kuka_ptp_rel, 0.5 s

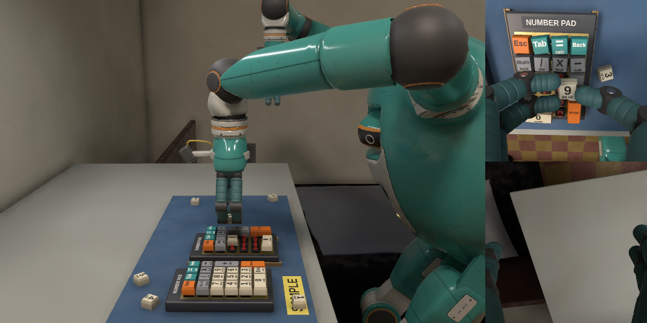R joints 124 69 -67 119 116 -97 -9, 391 -133 220, 0 0 -100, 0 100 0, 126, tips 0 -75 146, 12 74 147, -12 74 147. L joints 92 98 -71 114 -81 80 -47, 439 374 65, 0 1 -100, 7 -100 -1, 12, tips 0 16 129, 12 -13 131, -12 -12 131. Torso joints 405. Camera 337 1071 349, 11 -96 -25, -99 -12 -1

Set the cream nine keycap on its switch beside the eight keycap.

R: PTP_REL {A1 0.04, A2 -0.04, A3 0.00, A4 0.03, A5 0.02, A6 0.00, A7 0.08}
L: PTP_REL {A1 -0.89, A2 0.83, A3 -0.31, A4 0.18, A5 -0.46, A6 -0.86, A7 -0.40}
L: GRIP(0.0)
